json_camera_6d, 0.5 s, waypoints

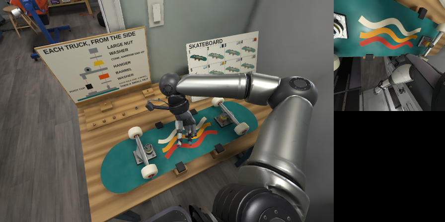R 62 108 503, 4 99 -14, 55 10 83, 50, tips 12 -5 104, 13 78 106, 5 37 62, -8 34 55. Base. Head -25 52. Camera 636, 0 -62 -79
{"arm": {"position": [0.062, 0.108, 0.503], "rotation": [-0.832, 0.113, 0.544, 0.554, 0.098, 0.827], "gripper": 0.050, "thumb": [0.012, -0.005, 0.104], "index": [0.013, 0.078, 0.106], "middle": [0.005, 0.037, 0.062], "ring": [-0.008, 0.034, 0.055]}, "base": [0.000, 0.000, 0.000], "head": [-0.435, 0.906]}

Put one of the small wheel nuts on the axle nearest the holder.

{"arm": {"position": [0.037, 0.087, 0.530], "rotation": [-0.871, 0.474, 0.124, 0.059, -0.149, 0.987], "gripper": 0.027, "thumb": [0.013, 0.011, 0.104], "index": [0.012, 0.057, 0.105], "middle": [0.005, 0.037, 0.062], "ring": [-0.009, 0.034, 0.055]}, "base": [0.000, 0.000, 0.000], "head": [-0.435, 0.906]}
